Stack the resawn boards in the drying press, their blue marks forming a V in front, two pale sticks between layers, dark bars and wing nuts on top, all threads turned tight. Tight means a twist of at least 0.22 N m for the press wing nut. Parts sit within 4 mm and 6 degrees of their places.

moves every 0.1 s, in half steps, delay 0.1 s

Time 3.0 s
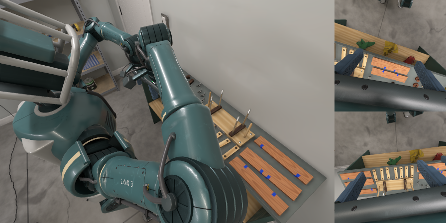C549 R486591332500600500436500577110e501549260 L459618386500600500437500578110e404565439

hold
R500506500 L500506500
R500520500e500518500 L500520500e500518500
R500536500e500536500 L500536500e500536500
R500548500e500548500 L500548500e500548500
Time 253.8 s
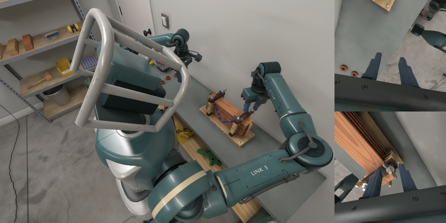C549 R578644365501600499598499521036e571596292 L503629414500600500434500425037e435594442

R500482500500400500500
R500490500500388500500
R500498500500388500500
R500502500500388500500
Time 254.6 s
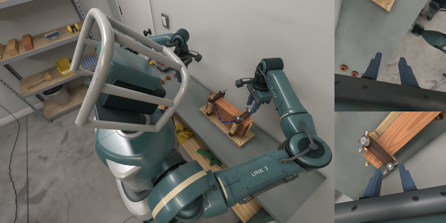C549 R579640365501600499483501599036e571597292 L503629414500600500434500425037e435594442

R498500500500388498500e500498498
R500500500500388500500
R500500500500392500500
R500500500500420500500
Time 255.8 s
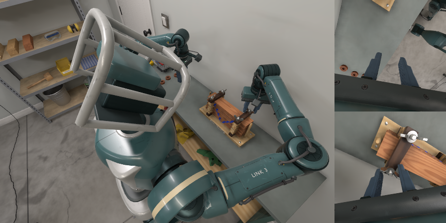C549 R578647365501600499404501527030e571601292 L503629414500600500434500425037e435594442

R500500500500514500497 L500500500
R500500500500514500500
R500500500500512500497
R500500500500512500500
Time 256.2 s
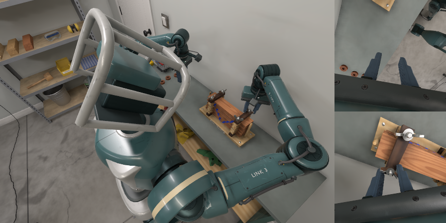C549 R578647365501600499407501537025e571601292 L502629414500600500434500425037e435594442

R500500500500512500497
R500500500500514500500
R500500500500514500497
R500500500500514500500
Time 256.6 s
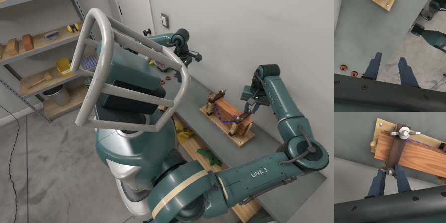C549 R578647365501600499411501545020e571601292 L502629414500600500434500425037e435594442

R500500500500512500497
hold
R500500500500504500497
hold
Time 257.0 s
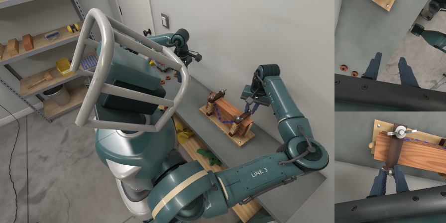C549 R578647365501600499414501551017e571601292 L502629414500600500434500425037e435594442

R500500500500500500497
R500500500500500500497
R500500500500506500497
R500500500500534500497
R500500500500562500497
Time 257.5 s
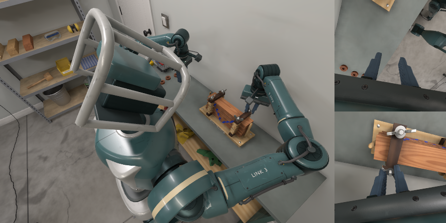C549 R578647365501600499415501552017e571601292 L502629414500600500434500425037e435594442

R500500500500578500497
R500500500500578500500
R500500500500550500497
R500500500500520500500
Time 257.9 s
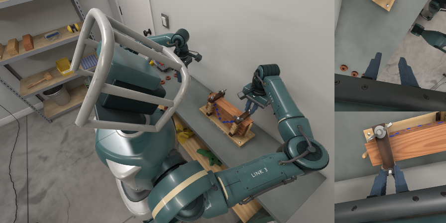C549 R578647365501600499450501586017e571600292 L502629414500600500434500425037e435594442

hold
hold
R500500500500534500500
R500500500500566500500
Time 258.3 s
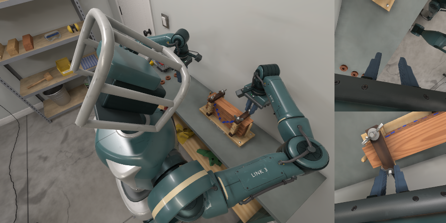C549 R578647365501600499457501590017e571600292 L503629414500600500434500425037e435594442

R500500500500582500500
R500500500500582500497e500492498
R500500500500560500497
R500498500500536500497
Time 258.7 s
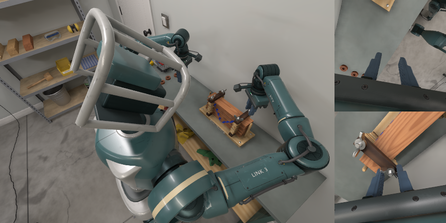C549 R578647365501600499500501600030e571600292 L503629414500600500434500425037e435594442

hold
R502498502500524500497
hold
hold
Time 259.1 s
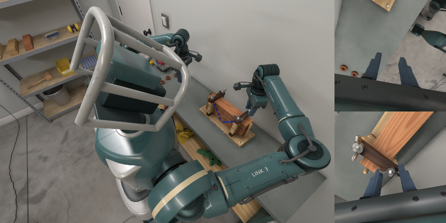C549 R578647365501600499506501600034e571599292 L503629414500600500434500425037e435594442

hold
hold
R502498502500520500510
R502498502500520500507
R500494500500512500500
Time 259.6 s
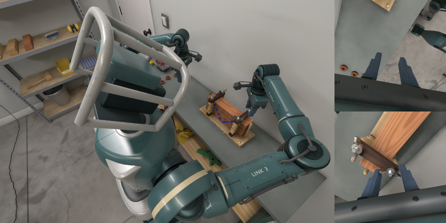C549 R578647365501600499510501599044e571599292 L502629414500600500434500425037e435594442

R500476498
R503454490
R511438471
R517438446
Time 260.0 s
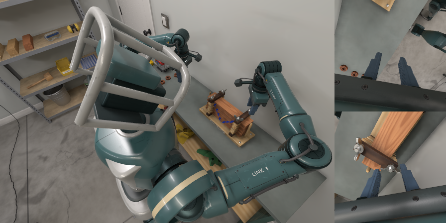C549 R579642365501600499515501599042e571597292 L503629414500600500434500425037e435594442

R515452420
R507468405
R494482398
R482488397
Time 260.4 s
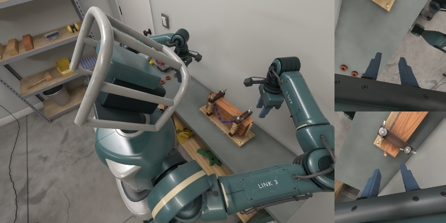C549 R581632350501600499515500599042e573593278 L503629414500600500434500425037e435594442

R472492396
R466494399
R465498405e485504407
R466502415e482506417
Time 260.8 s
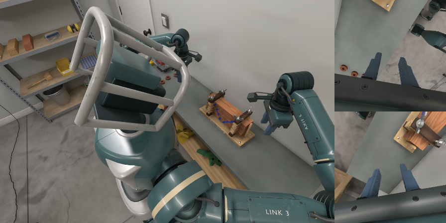C549 R575629328501600500516500599042e573594257 L503629414500600500434500425037e435594442

R470502433e482504435
R478502454
R488502477
hold
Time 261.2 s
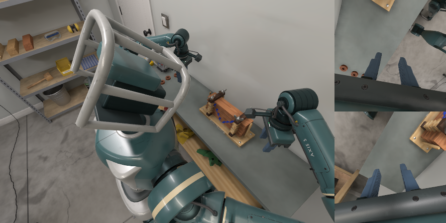C549 R569630314501600500516500599042e569595242 L502629414500600500434500425037e435595442

hold
hold
hold
hold
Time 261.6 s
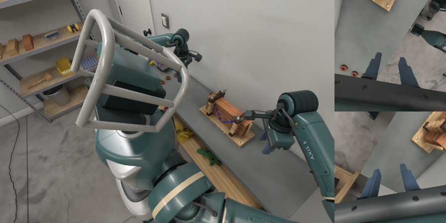C549 R568630313501600499515501599042e569595242 L503629414500600500434500425037e435595442

hold
hold
hold
hold
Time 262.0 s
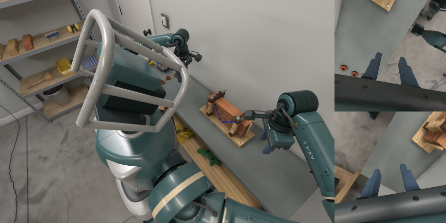C549 R568630313501600499515501599042e569595242 L502629414500600500434500425037e435595442

hold
hold
hold
hold
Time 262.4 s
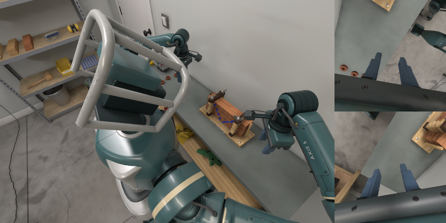C549 R568630313501600499515501599042e569595242 L502629414500600500434500425037e435595442

done
